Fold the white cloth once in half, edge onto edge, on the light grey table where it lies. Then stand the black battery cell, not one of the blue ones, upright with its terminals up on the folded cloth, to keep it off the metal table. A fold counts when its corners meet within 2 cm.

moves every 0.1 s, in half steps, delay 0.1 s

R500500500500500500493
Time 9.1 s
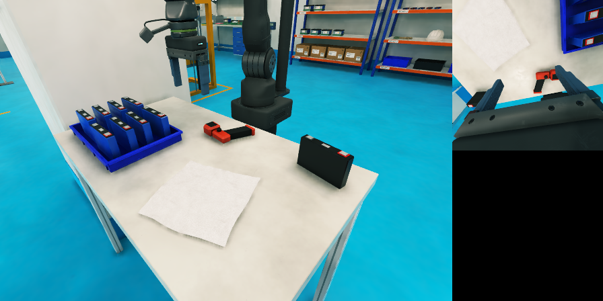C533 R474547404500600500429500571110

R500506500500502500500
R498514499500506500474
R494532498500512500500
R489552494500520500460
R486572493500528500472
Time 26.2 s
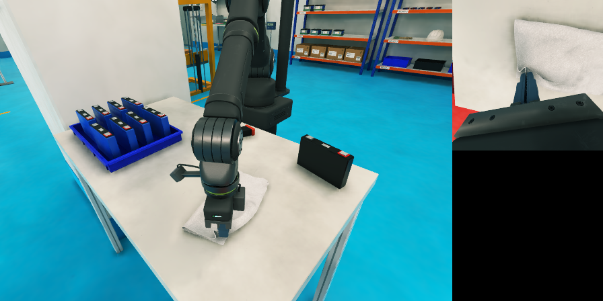C533 R495604330500600500511500599002

R511502487
R510502489
R507500492
hold
hold
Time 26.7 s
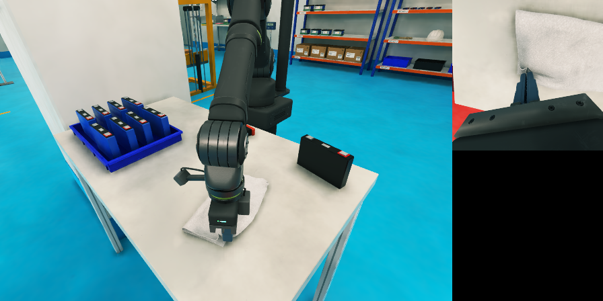C533 R497604328500600500511500599002

R500500500
R500500500500500500532
hold
hold
hold
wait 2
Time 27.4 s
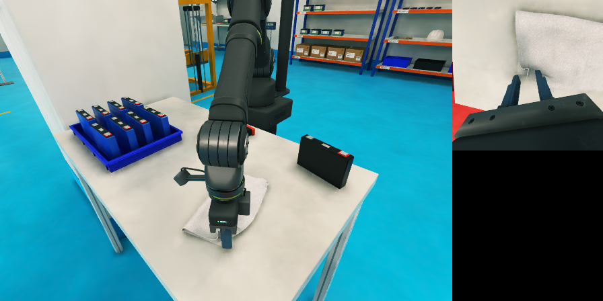C533 R497604328500600500511500599034

hold
R500498500
R500496500
R500492500
R500486500500500500505
R500476500
R500468500500500500506
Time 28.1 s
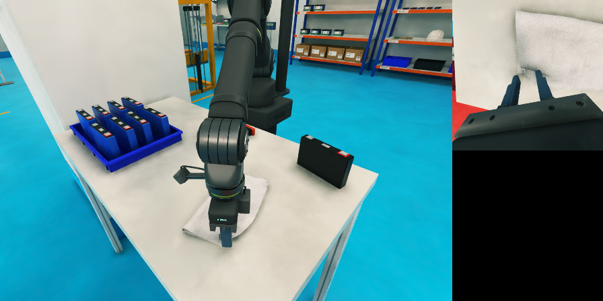C533 R497603328500600500511500599034

R500472500
R500480500
hold
hold
hold
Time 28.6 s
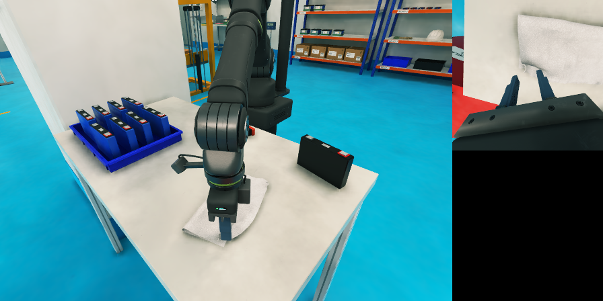C533 R497597328500600500511500599040

hold
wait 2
R504490501500502500500
R509478505500504500500
R517456512500508500500
R524438517500514500500
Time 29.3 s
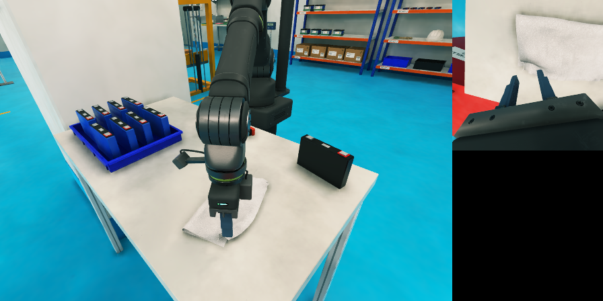C533 R498594329500600500513500599040

R538424526500520500500
R549424536500524500504
R562434547500526500500
R571450552500528500507
R578472557500528500500
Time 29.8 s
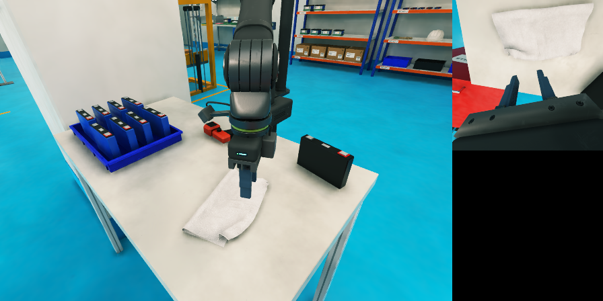C533 R510576338500600500533500595044

R583486561500528500503
R584494561501528498500
R584496561501526498504
R583498561500526500500
R584496563500526500503
